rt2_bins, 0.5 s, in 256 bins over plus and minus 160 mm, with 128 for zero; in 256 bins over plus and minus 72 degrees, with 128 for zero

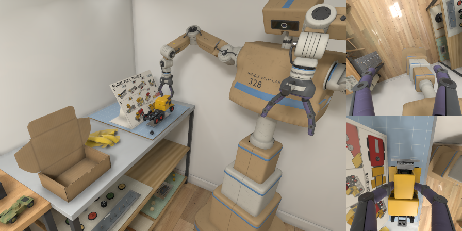R 175 -632 148, -3 -2 -100, -34 94 -1, 36, tips 0 -26 145, 0 26 145. L 364 188 378, 0 0 -100, 0 -100 0, 126, tips 0 75 146, 0 -74 147. Base. Camera 1031 370 690, -60 -65 -46, -74 67 3

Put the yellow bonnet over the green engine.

0 127 128 111 129 124 128 213 128 128 128 128 128 128 128 128 128 128 128 128 0 128 128 128 128 128 128 128 128 128
